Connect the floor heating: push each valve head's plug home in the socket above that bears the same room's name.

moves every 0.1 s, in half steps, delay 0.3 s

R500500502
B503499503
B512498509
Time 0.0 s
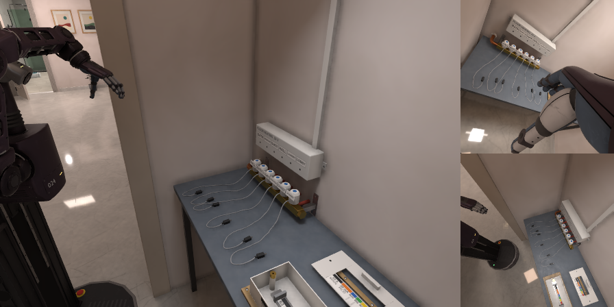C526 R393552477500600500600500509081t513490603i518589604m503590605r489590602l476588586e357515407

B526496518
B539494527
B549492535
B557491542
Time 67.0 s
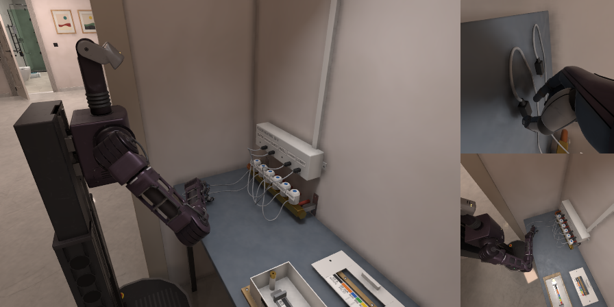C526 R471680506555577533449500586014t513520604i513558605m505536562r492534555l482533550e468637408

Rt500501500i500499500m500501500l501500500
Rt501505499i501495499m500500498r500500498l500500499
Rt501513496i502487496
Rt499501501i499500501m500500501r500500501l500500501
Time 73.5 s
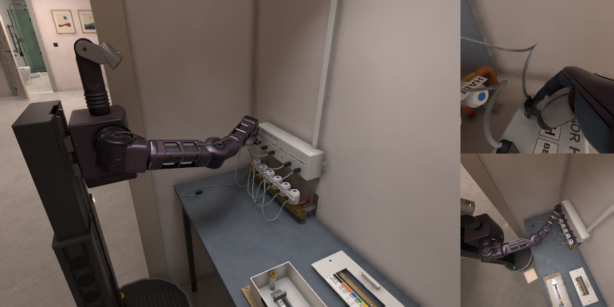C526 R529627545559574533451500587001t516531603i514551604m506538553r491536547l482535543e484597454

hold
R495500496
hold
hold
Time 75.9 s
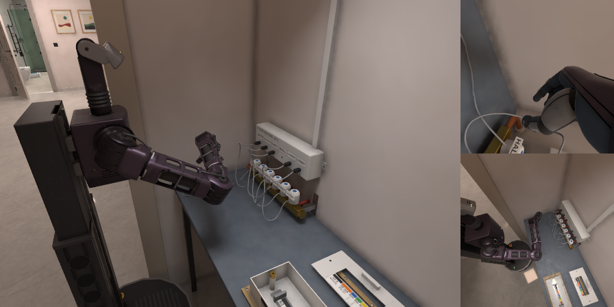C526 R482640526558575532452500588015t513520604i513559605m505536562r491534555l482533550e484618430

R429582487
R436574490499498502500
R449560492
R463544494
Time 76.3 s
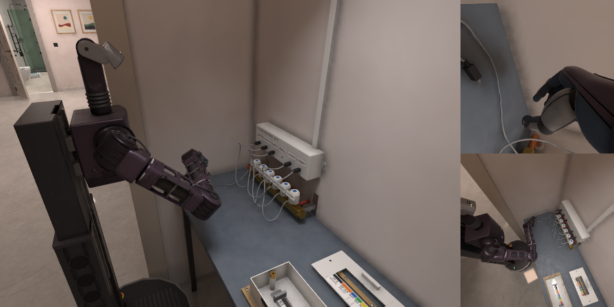C526 R467658524557576531452500588015t513520604i513559605m505536562r491534556l482533550e474631428

R479522497
R494506499
hold
hold
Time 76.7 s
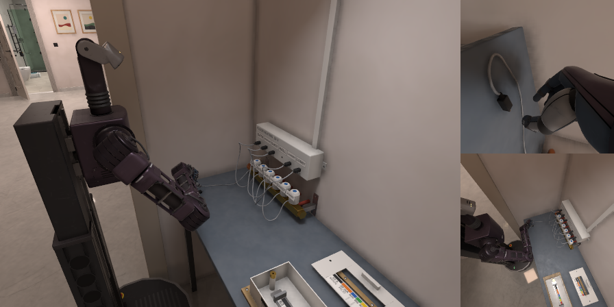C526 R456671522556576532451500587015t513520604i513559605m505536562r491534556l482533550e466639426

hold
R499514502
R500528500
R500538500498498499500
R500538500
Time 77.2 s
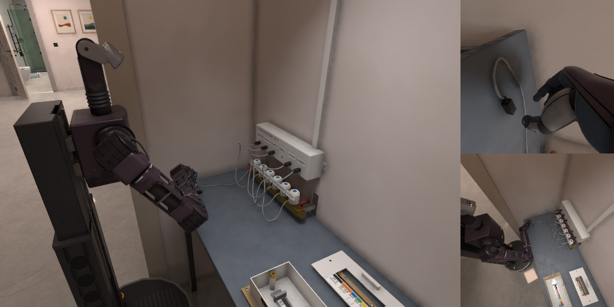C526 R455671521556577532451499587015t513520604i513559605m505536562r491534556l482533550e465640425

R499534502500498500500t500504499i500496499r500500499
R499524502t500502500i500498500r501500500
R500514500t500504499i500496499r500500499
Rt500509498i501492498m500500498r500500498l500500498
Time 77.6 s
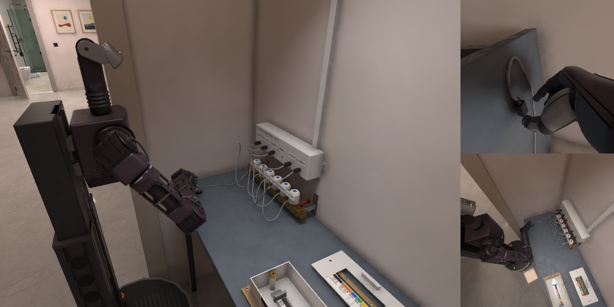C526 R456678521556577532451500587015t513520604i513559605m505536562r491534556l482533550e463641425

Rt500501500i500499500m500501500r499500500l500500501
Rt500504499i500496499m500500498r500500499l500500499
Rt499496501i499504501m500500501r500500501l500500501
Rt500502500i500497500
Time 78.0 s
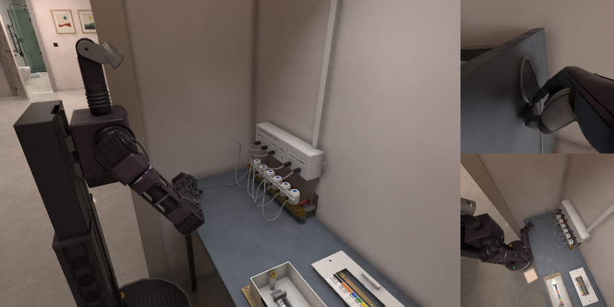C526 R456682521556577532450500587008t513524603i513554604m505536562r492534555l482533549e462642424

Rt500507498i501493498m500500498r500501498l500500498
Rt501512497i502488497r500500497
Rt501511497i502489497l501500498
Rm500500497r500500498l501501498
Rt501510497r500500498
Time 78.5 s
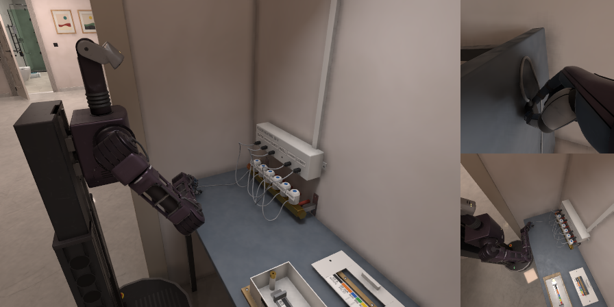C526 R456682521556577532450500587004t513527603i513552604m506536561r492534555l482533549e462642424

Rt501511497i501489496m500500497r500500498l500500498
Rm500500497r500500498l500500498
R499500502t501512497r500500498
R499496502
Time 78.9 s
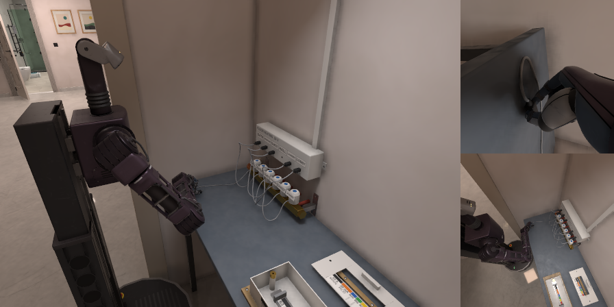C526 R456682521556577532450500587002t513528603i514550604m506537557r492534551l482534546e462642424

R499476502t501512496i502488496m500501498r500501498l500501498
R499450502
R500422500
R503404497e541466512
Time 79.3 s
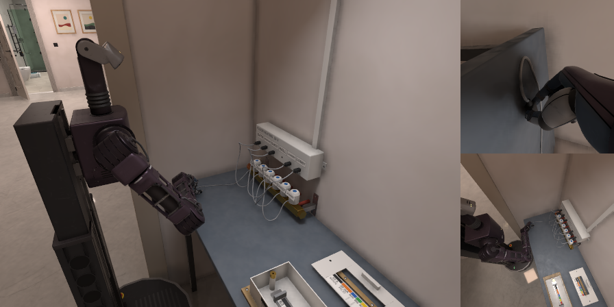C526 R456681521556577532450500587002t513529604i513550604m506537555r492534549l482534544e462642424

R517394492
R530392487r500501499
R547402480
R562412471501500498500
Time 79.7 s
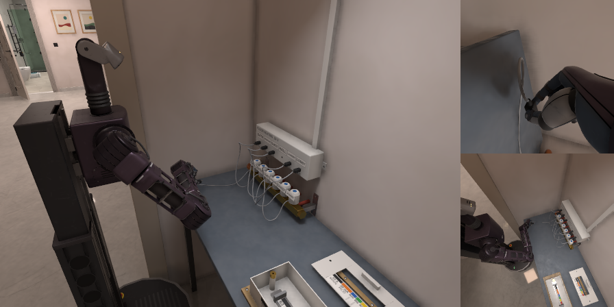C526 R456667521556577532450500587002t513529604i513550605m506538553r492535548l482535543e468637426

R577428463
R586440458501502498500
R594452455
R595460456501502498500
